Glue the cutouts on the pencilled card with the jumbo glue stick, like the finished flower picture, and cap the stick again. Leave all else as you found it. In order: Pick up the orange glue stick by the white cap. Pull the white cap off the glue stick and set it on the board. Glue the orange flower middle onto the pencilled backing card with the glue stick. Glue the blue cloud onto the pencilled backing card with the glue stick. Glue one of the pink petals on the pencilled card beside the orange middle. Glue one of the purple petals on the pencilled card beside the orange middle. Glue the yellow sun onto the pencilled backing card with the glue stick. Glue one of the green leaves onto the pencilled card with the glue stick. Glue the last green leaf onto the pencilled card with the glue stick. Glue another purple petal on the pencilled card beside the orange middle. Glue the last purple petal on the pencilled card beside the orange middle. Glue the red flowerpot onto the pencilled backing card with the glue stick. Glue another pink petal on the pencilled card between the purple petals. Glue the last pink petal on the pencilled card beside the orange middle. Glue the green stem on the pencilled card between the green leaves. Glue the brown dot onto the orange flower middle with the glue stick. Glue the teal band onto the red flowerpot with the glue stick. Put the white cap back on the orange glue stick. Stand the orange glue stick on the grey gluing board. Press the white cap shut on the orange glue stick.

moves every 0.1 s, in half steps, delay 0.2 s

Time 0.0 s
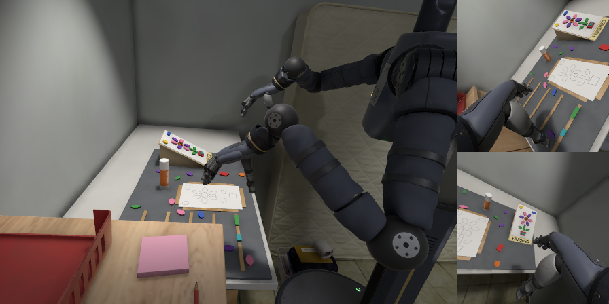C524 R535567495500600500407500535096t515488623i521606624m504606625r487607622l472604602e601537553 L512585397500600500593500464096t515512623i521394624m504394625r487393622l472396602e586575341

hold
L502496503
L505488509
L512474521
L519460533
L522448543
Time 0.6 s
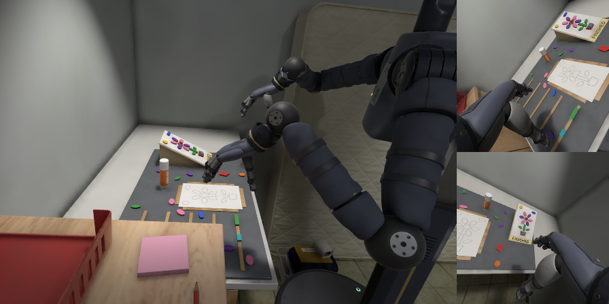C524 R535567495500600500407500535096t515488623i521606624m504606625r487607622l472604602e600537553 L512584399500600500593500464096t515512623i521394624m504394625r487393622l472396602e585575341

L527436552
L527436552
L524444546e431482532
L519458533e441472513
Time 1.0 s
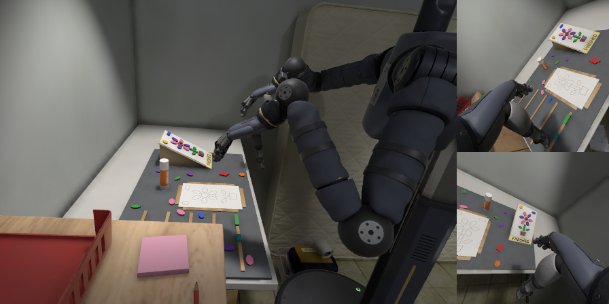C524 R535567495500600500407500536096t515488623i521606624m504606625r487607622l472604602e600537553 L518570410499600500594500465096t515512623i521394624m504394625r487393622l472396602e571575350

L512474521e458476503
L506486510e478488501
hold
hold
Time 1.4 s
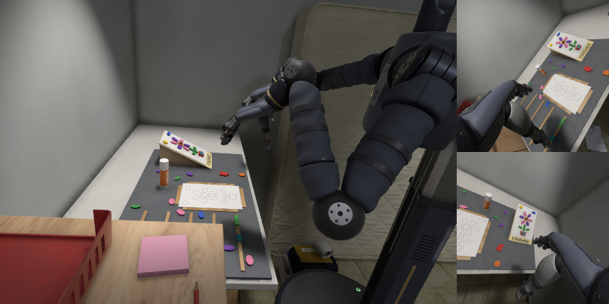C524 R535567495500600500407500535096t515488623i521606624m504606625r487607622l472604602e600537553 L521563415500600499594500465096t515512623i521394624m504394625r487393622l472396602e562571352

hold
B500500504
B500500515
B500500530
B500500544
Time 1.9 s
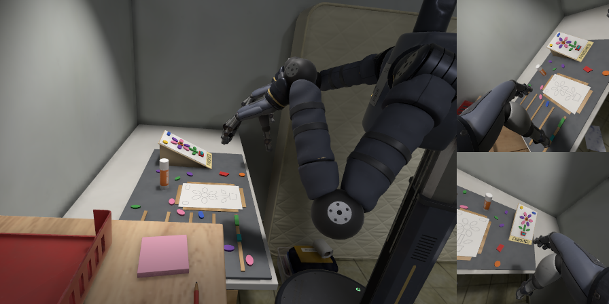C524 R534567494500600500406500535096t515488623i521606624m504606625r487607622l472604602e600537553 L521563415500600500594500465096t515512623i521394624m504394625r487393622l472396602e562571352

R499500494 L500500496 B500500555
B500500563
L501500497 B500500568
B500500571
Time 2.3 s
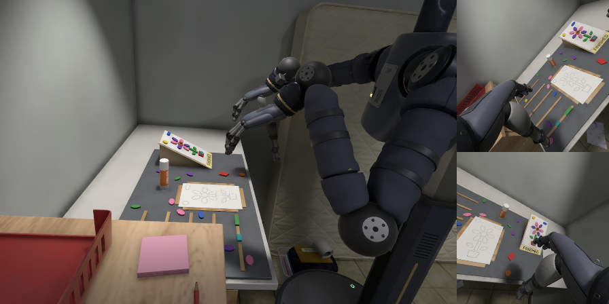C524 R526567478500600500402500521096t515488623i521606624m504606625r487607622l472604602e585537547 L525563397500600500598500479096t515512623i521394624m504394625r487393622l472396602e572571343

B500500570
R500498500 B500500567
B500500560
B500500550
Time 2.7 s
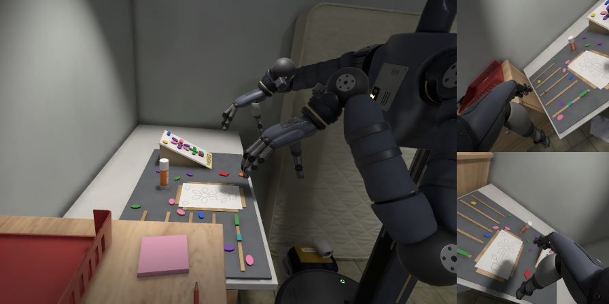C524 R519567452500600500400500499096t515488623i521606624m504606625r487607622l472604602e561537532 L535563373500600500600500500096t515512623i521394624m504394625r487393622l472396602e593571330

B500500538
R500500504 B500500525
B501500511
R500500504 L498500505 B508500501
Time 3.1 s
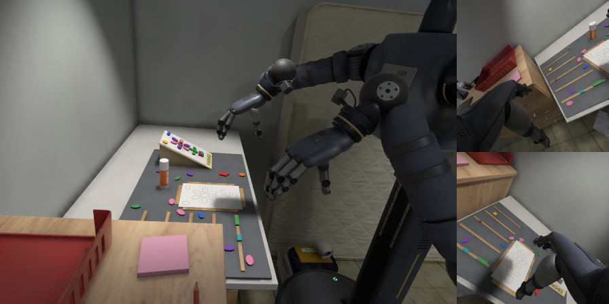C524 R517566434500600501401500485096t515488623i521606624m504606625r487607622l472604602e546537518 L544563358500600500599500515096t515512623i521394624m504394625r487393622l472396602e609571323

L497500504 B521500499
B535500500
B547500502
B553500502
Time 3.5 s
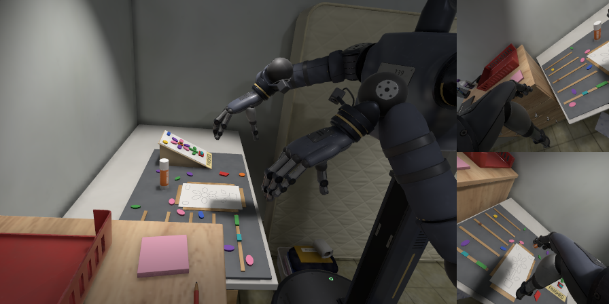C524 R512566433499600500401499484096t515488623i521606624m504606625r487607622l472604602e541537516 L540562357499600500599501516096t515512623i521394624m504394625r487393622l472396602e607571322

B553500502
B548500502
B538500502
B523500501
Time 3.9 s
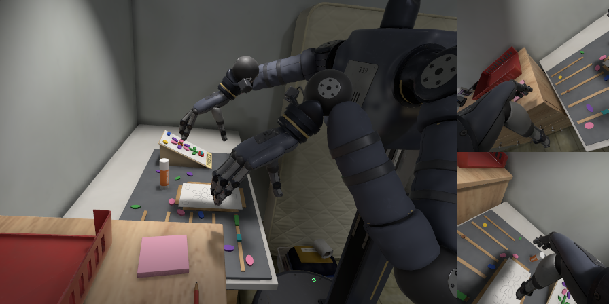C524 R488567428500600501401500484096t515488623i521606624m504606625r487607622l472604602e519537512 L516563353500600500599500516096t515512623i521394624m504394625r487393622l472396602e585571319

hold
hold
hold
hold
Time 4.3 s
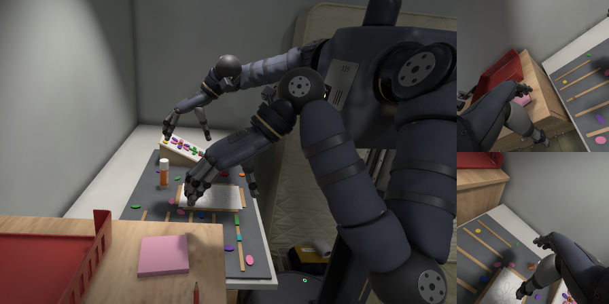C524 R479567427500600501401500483096t515488623i521606624m504606625r487607622l472604602e507537510 L507564351501600500599500517096t515512623i521394624m504394625r487393622l472396602e575571317

hold
hold
hold
hold
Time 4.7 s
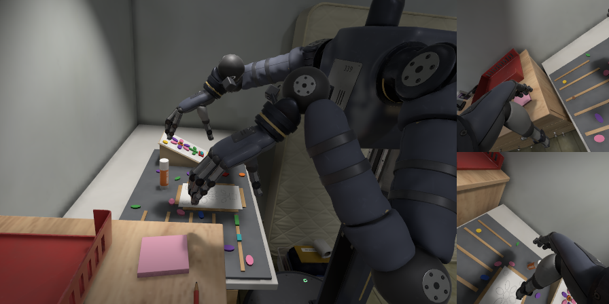C524 R480567427500600500401500483096t515488623i521606624m504606625r487607622l472604602e507537510 L508563351500600500599500516096t515512623i521394624m504394625r487393622l472396602e575571317

hold
Lr500504501
Li501500500m501500500r500524499l501512505
Li502500500m502500500r501558481l505543504
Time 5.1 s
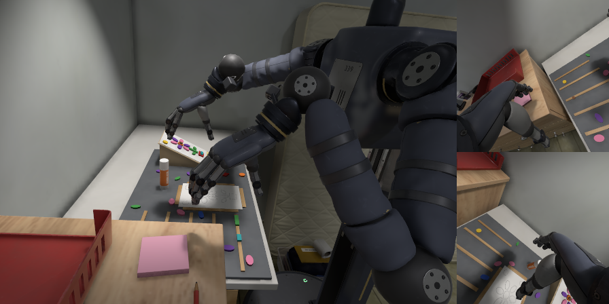C524 R480566427500600500401500483096t515488623i521606624m504606625r487607622l472604602e507537510 L509563351500600500599500516096t515512623i521394624m504394625r487393622l472396602e575571317

Li502500500r502559455l507563480
Lr502538451l505550456
Lr502511468l503522458
hold
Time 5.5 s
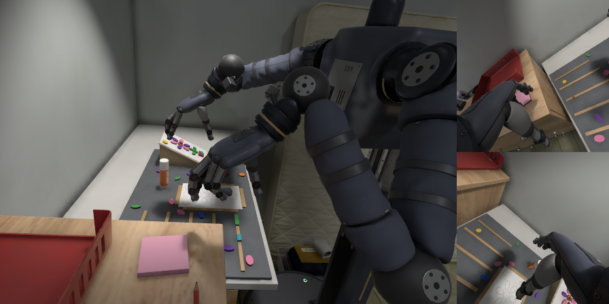C524 R480566427500600500401500483096t515488623i521606624m504606625r487607622l472604602e507537510 L509563351500600500599500516096t515512623i523394624m506394625r489459582l478460585e575571317

hold
Lr500500498l501500498
Rr500497501 Lr500499495l500499496
Ri501500500m501500500r500476499l501488505 Lr500500498l500500498
Ri502500500m502500500r501442481l504457504 Lr500500498l500500498
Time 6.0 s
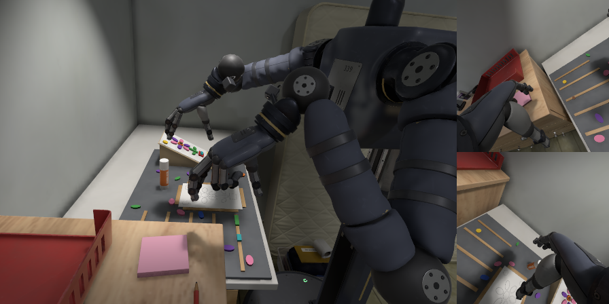C524 R480566427500600500401500483096t515488623i521606624m504606625r487607622l472604602e507537510 L508563351500600500599500516096t515512623i523394624m506394625r490461570l479462563e575571317

Ri502500500r502440455l507437480 Lr500500499l500500499
Rr503462450l506450456
Rl503478458
Rr501499489l500498476
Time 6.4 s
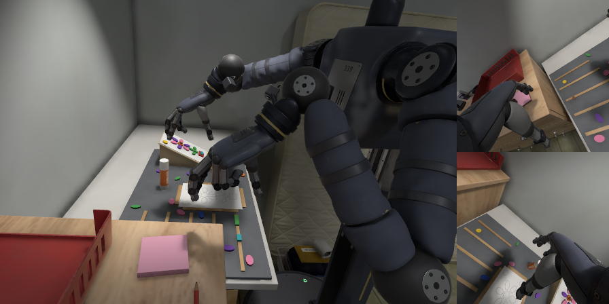C524 R480567427500600500401500483096t515488623i523605624m506606625r488550603l476560605e507537510 L508563351500600500599500516096t515512623i523394624m506394625r490460567l479461560e575571317

Rr500500498l500501494
R498502501t500505501i501491501m500494500r500501496l500501496 L498498501502498499500t500495501i501509501m500506500
R494506506500502500500t500512501i501485501m500488500 L496496500510496497500t500488501i501515501m500512500e494490490
R487512514500504500500t500512501i500486500m500488500 L491492500518492495500i500514500m500512500e492482482
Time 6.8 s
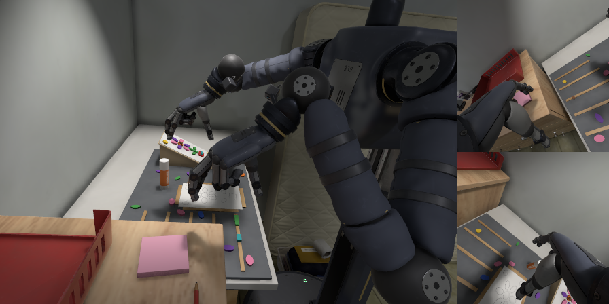C524 R480566427500600500401500483096t515488623i523606624m506606625r490539570l478538562e507537510 L508563351500600500599500516096t515512623i523394624m506394625r490460566l479461559e575571317

R478518522500504500500t500513500i500489500m500488500 L488490500525486491500t500487500i500511500m500512500e487482485
R470524528500506500500t500512500i500488500m500488500 L487488501528484489500t500487500i500512500m500512500e484484488
R464530534500508500500t500513500i500494500m500488500 L485486502530484488500t500486500i500506500m500512500e486484487
R460534539500510500500t500506500i500495500m500495500 L485488502531484490500t500494500i500505500m500505500e490484490
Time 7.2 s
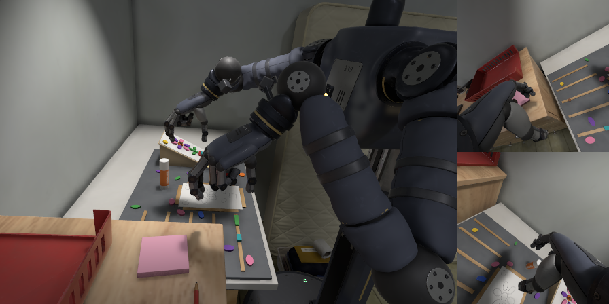C524 R476570430500600501401500486071t515503624i524587625m506591625r490540567l478539560e510538514 L507561352505599515597491524072t515497624i524413625m506409625r490460566l479461559e572567314

R456538543498512501500t500504500i500497500m501495500 L484488500531484490500t500496500i500503500m501505500e493486488
R453538547498512501500t500506500i500496500r500500499 L486488499530484488500t500493500i500505500r500500499e495484487
R451538548500510500500t500499500i500499500m500499500 L485488502528484489500t500501500i500501500m500501500e497484486
R454540544500510500500t500508499i500495499m500495499 L485490502529484491500t500491499i499505500m500505499e501486486
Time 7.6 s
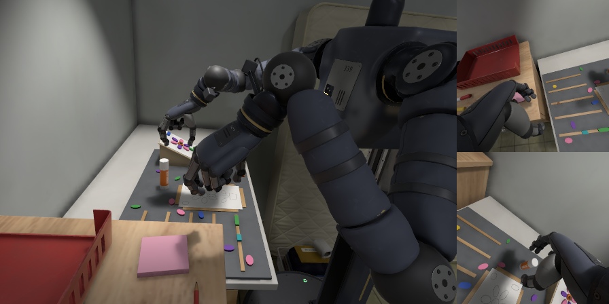C524 R468577438500600500400500493055t515512624i524581625m506583625r490540567l478539560e513539518 L504559353510593535593479531055t515488624i524419625m506418625r490460566l479461559e570565312

R462540535501510502500t500499500i500501500m500499500 L487490501531484490500t500501500i500499500m500501500e504488486
R470536528501508502500i500501500 L487488501531484490500t500501500e506486485
R480534521 L487488501531484490500e507486484
R487530514498504501500t500499500 L488490502530484488500e508488486
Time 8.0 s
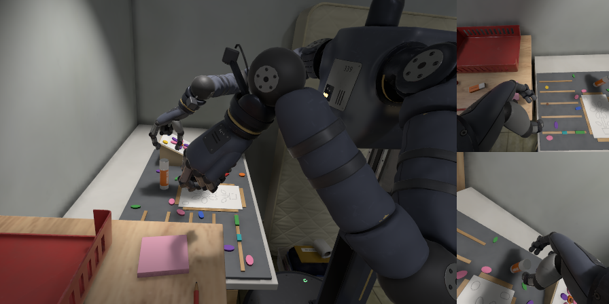C524 R458586448500600500400500502047t515516624i524578625m506578625r490540566l478539560e516540522 L500555354512580559585461535046t515483624i523423625m507422625r490460566l479461559e571561308

R495526507 L488490502530484488500e509490488
R498520501500500500500 L489492501525486491500e511490487
L494496501514492497500e508496493
hold
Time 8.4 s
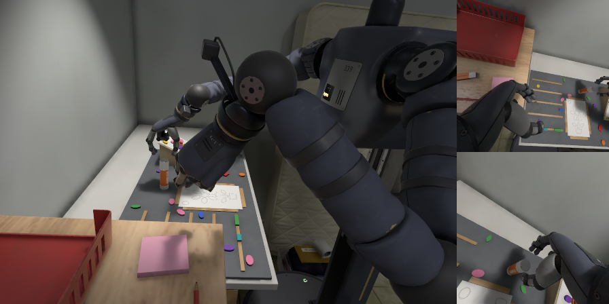C524 R455592451500600500400500504050t515514624i524579625m507579625r490540566l478539560e518542523 L497553356510565575578447535050t515485624i524421625m507421625r490460566l479461559e572558306

hold
L500500500500500500500
hold
hold
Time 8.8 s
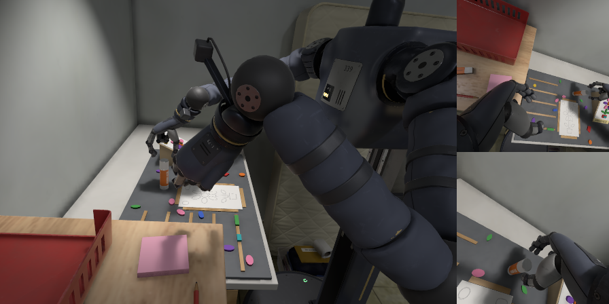C524 R455593451500600500400500503050t515515624i524579625m507579625r490540566l478539560e518542522 L496552356508560580575444534050t515485624i524421625m507421625r490460566l479461559e573558305

R500512500t500502500i500499500m500498500 L496496500513494495500
R501524502t500504500i500498500 L490492503525486491500
R501530502t501515498i499493499m500493498r500500498l501500498 L489492504530484488500
R501530502t500504500i500498500m500498500r499500500l501500500 L489490504530484488500
R500526500t501515497i499492499m500492498r500500499l500500499 L488490502530484488500
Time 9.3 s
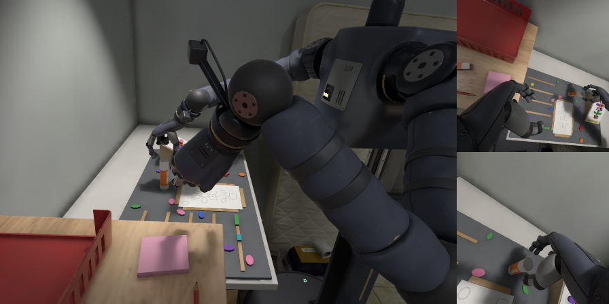C524 R455596451500600500400500503047t515516624i524578625m507578625r490540566l478539560e518543522 L495551356506552585572438532050t515485624i524421625m507421625r490460566l479461559e573559306

R500520500t499499501i500498501m500498501r500500501l500500501 L489490504531484490500
R500512500t499501501i500497501m500496501 L489492504531484490500
R500506500t499494501i501497500m500502501 L487492505531484490500
Rt500499500i500499500m499500500 L487492505530484488500
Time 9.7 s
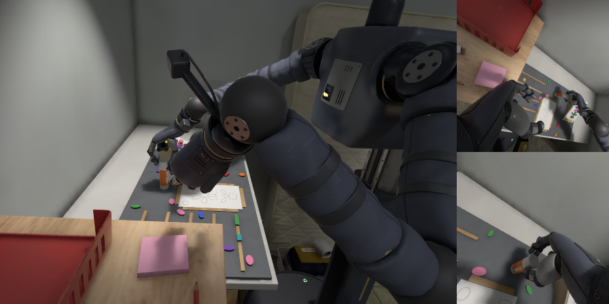C524 R455602451500600500400500503030t516527624i523571625m507572625r490540565l479539559e519546521 L492548358498527596561424523050t515485624i524421625m507421625r490460566l479461559e574564310

Rt501513497i500493499m500494498r500500499l500500499 L490492506528484489500
Rt500503500i500498500m500497500r500500501l501500500 L491492505525486491500
Rt500503500m500499500r500500501 L493494504519490494500
Rt501514496i499493498m500492497r500500498l500500499 L497498502510494497500
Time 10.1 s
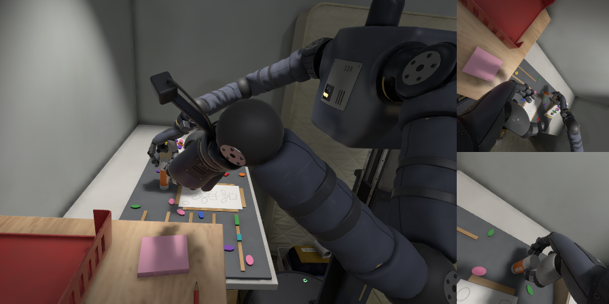C524 R455603451500600500400500503026t515528623i524567625m506570625r490540565l479539559e519546521 L489545359487506599552415512050t515485624i524421625m507421625r490460566l479461559e574568314

Rt503527490i498487496m499487495l500500497
Rt503529488i498486495m499485494r500500497
Rt502525491i498487496m499486495r500500497l501501497
Rt500516495i499491498m500489497r500500497
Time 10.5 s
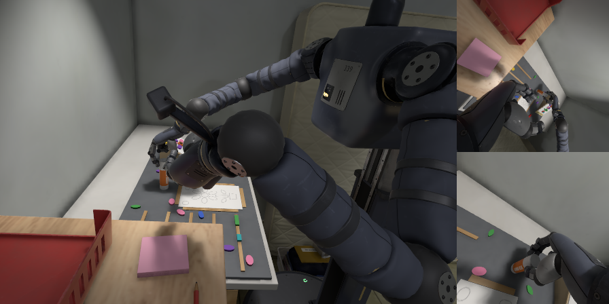C524 R455603451500600500400500503023t516530623i523566625m506570625r490540564l479539558e519546521 L488544359483500599549413508050t515485624i524421625m507421625r490460566l479461559e575569315

R501496502t501519494i499490497m501488496r500500497l501501498
R501484502t501520493r500500497l500500498
R502470499i499490497m500488496l500500498
R503456494497502499500r500501497l500500498
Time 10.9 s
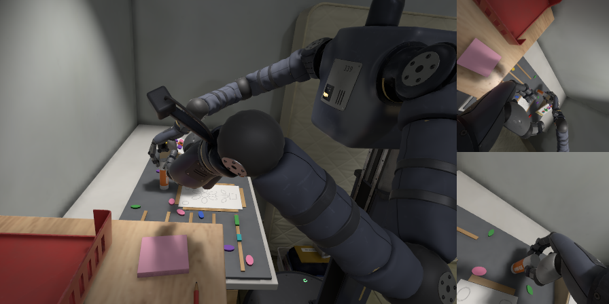C524 R455602451500600500400500503023t516530623i523565625m506569625r490540561l479540555e519546521 L488544359483500599549413508050t515485624i524421625m507421625r490460566l479461559e575569315

R507448487493504495500t501523491i498489497m499487495l500501498
R511452478484508488500t502527490i498488497m500485495e490484499
R513460470477512483500t502530488i498486496m500483494r499501499l500501499e492490498
R514466467473514481500i498485495m500483493l500501499e493496495
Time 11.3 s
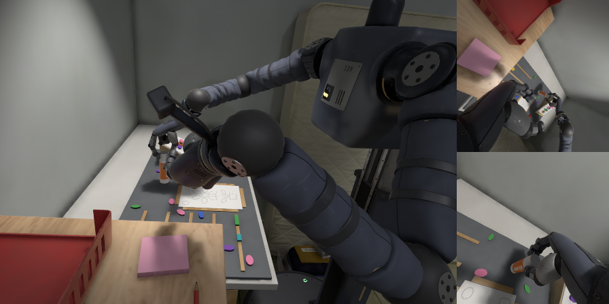C524 R456592449502600495400503506022t516530623i523565625m506569625r490541557l479541552e517542522 L488544359483500599549413508050t515485624i524421625m507421625r490460566l479461559e575569315

R515466466471514482500r500501499
R517464465471512482500t502530487i498486495r500501499
R519466464473512481500
R519466464473514481500
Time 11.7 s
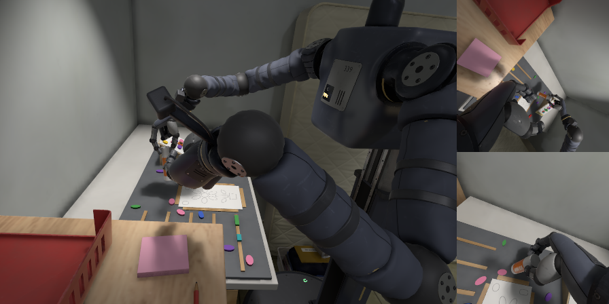C524 R460585442513596477402516513022t516530624i524565625m506569625r490542557l478542551e516542521 L488545359483500599549413508050t515485624i524421625m507421625r490460566l479461559e575570315

R516466463473514481500
R517468465471512482500
R517468465471512482500
R519466464473514481500
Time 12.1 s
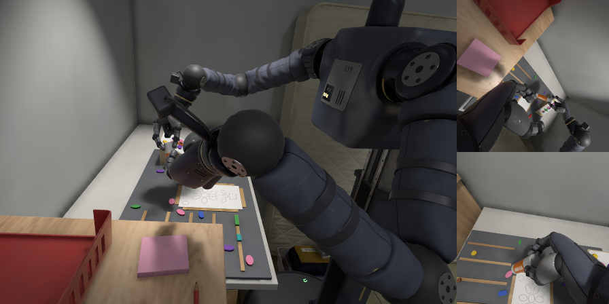C524 R464577433523587456407534518022t516530623i524565625m506569625r490542556l478542551e516543519 L488544359483500599549413508050t515485624i524421625m507421625r490460566l479461559e575570315

R519466464473514481500
R519468464474514482500
R519470464474512482500
R519468464471512482500e503510494
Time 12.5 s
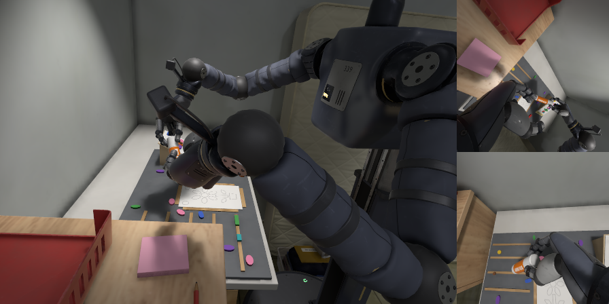C524 R469569423529569434416552518022t516530623i524565625m506569625r490542556l478542551e516546517 L488544359483500599549413508050t515485624i524421625m507421625r490460566l479461559e575570315

R519468464471514482500
R519470464473514481500
R519468464471514482500
R521468463471512482500
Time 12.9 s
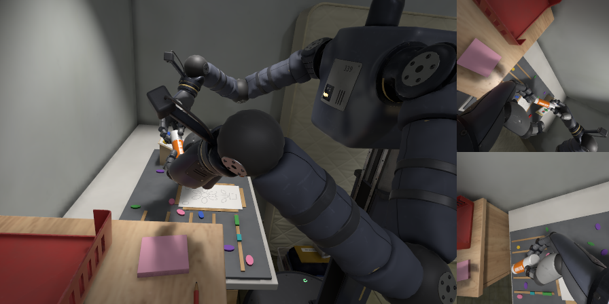C524 R472562415530552420425565514022t516530623i524565625m506569625r490542556l478542551e517548516 L488544359483500599549413508050t515485624i524421625m507421625r490460566l479461559e575569315

R521470463473512481500
R520470461473514481500
R520470461472514483500
R521468463472514483500
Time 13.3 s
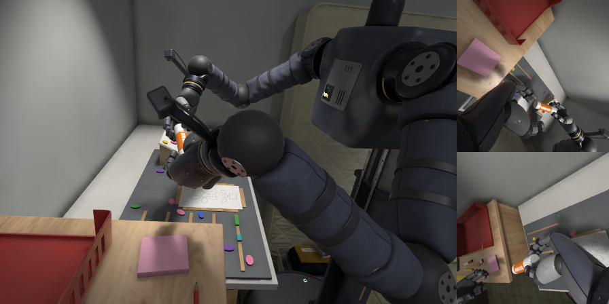C524 R476554407527530408436577506022t516530623i524565625m506569625r490542556l478542551e518553513 L488544359483500599549413508050t515485624i524421625m507421625r490460566l479461559e575569315

R522470465474512482500
R516478471479510487500
R510486481486506492500
R506492490493502495500
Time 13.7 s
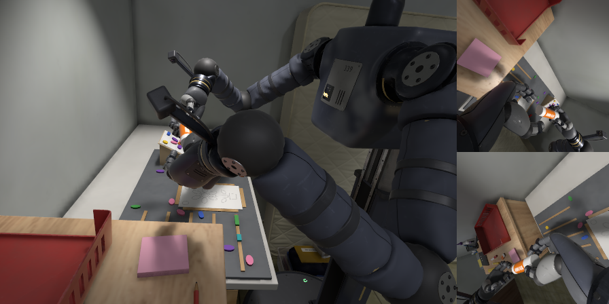C524 R481547398519507402448585496022t516530623i524565625m506569625r490542556l478542551e520559508 L488544359483500599549413508050t515485624i524421625m507421625r490460566l479461559e575569315

hold
hold
hold
hold
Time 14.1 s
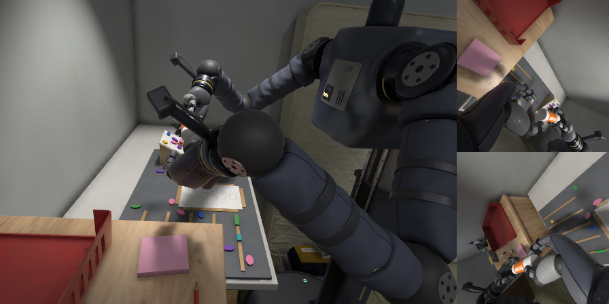C524 R482544395517500401451587491022t516530623i524565625m506569625r490542556l478542551e521561506 L488544359483500599549413508050t515485624i524421625m507421625r490460566l479461559e575569315

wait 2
L501500513t500499500m500501500
L501500530500498500500t500491499i500504500m500504499
L499500544500496500500t500497500i500503500m500503500
L496502555t501490499i500505499m500505499
L495502556t502479495i499511498m499511497r500500498l500500498
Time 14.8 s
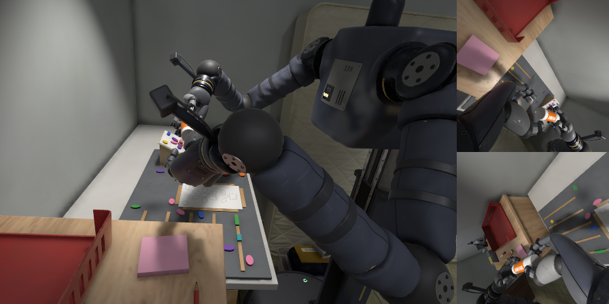C524 R482544395517500401451587492022t516530623i524565625m506569625r490542556l478542551e521561506 L488544362483500599549413508047t515483624i524422625m507422625r490460566l479461559e575570316

L492500548t500502500i500501500m500500501r500500501l500500501
R500500500 L494500538i500497501m500497501l500500501
L496500530t499503502i500499501m500499501r500500501
L497500515t501483497i499509499m500509498r500499498l500499498
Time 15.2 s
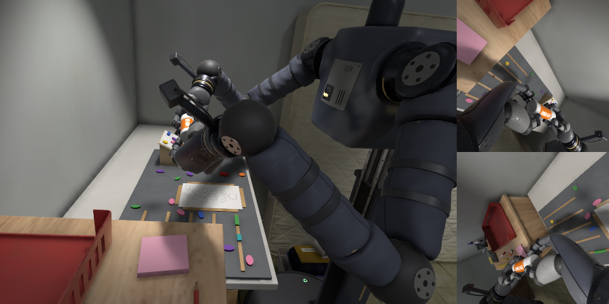C524 R482544395517500401451587492022t516530624i524565625m506569625r490542556l478542551e521561506 L487545374482500598549413509026t516470622i523429624m506430624r490460565l479461558e572572320

L498500505t503468490i499516496m500516495r500500497l501500497
Lt500503501i501504500m500503501r500500501l501500500
Lt500495499i500503500m500502500r500500501l500500501
Lt501482494i499509498m499508497r500499498l500500499
